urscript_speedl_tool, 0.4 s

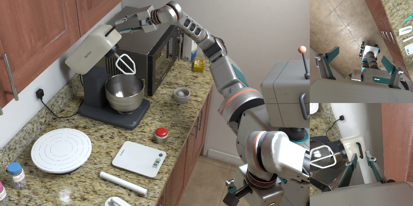R -140 825 1544, -84 43 33, -40 -90 16, 32. L 238 818 523, 0 100 0, -39 0 92, 144. Camera 2262, 1 64 77, 100 -2 0

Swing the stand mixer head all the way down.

speedl(in_tool([0.000, 0.000, 0.098, 0.00, 0.00, 0.00]), a=5) # right
rq_move(199) # right
speedl(in_tool([0.000, 0.000, 0.000, 0.00, 0.00, 0.00]), a=5) # left
rq_move(0) # left
